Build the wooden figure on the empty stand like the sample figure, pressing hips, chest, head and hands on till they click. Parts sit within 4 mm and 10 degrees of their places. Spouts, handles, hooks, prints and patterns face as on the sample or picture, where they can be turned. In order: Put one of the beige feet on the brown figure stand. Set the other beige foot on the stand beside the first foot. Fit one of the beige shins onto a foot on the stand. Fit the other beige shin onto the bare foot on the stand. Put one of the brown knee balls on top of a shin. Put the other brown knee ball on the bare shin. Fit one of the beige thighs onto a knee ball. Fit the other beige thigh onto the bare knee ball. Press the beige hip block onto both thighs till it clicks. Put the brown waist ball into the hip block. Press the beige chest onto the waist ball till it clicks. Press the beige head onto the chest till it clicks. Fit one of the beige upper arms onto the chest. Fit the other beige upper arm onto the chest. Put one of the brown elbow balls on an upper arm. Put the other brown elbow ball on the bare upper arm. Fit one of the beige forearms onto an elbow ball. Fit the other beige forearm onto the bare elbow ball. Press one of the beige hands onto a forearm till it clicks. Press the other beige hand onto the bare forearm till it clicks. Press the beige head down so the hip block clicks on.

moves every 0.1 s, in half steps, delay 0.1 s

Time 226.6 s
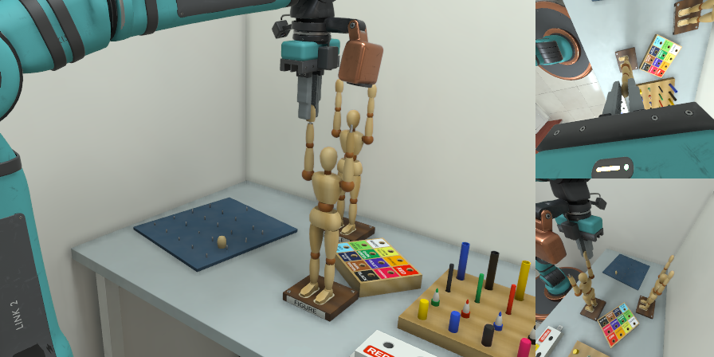C520 R519558482500600500563500578013

hold
hold
R500502500
R500504500
hold
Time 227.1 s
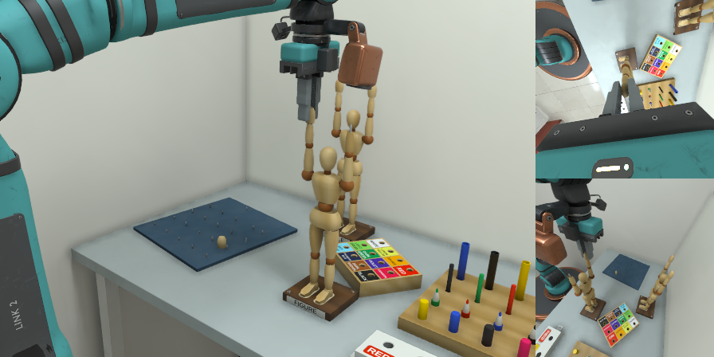C520 R518558482500600500563500578013

R499504498
hold
R499504498
hold
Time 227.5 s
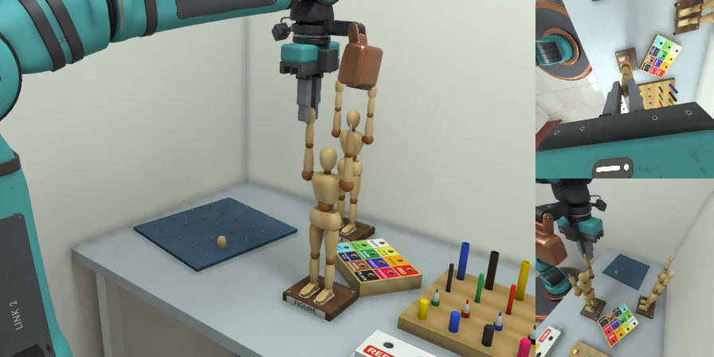C520 R519558482500600500563500578013

hold
R499502498
R499500498
R497498499
R497496499
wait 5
R497496499499500498513
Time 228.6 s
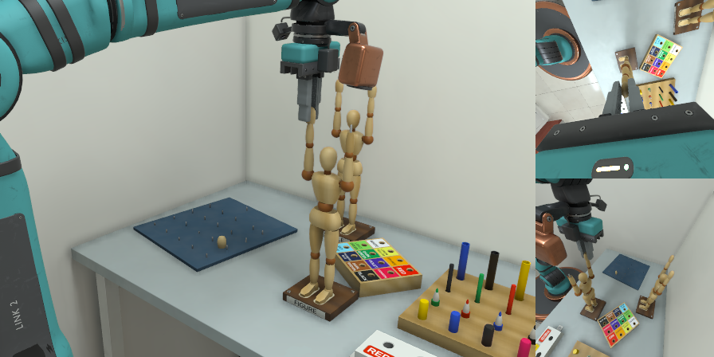C520 R519558482500600500563500578013

hold
hold
hold
R499490498
R499474498
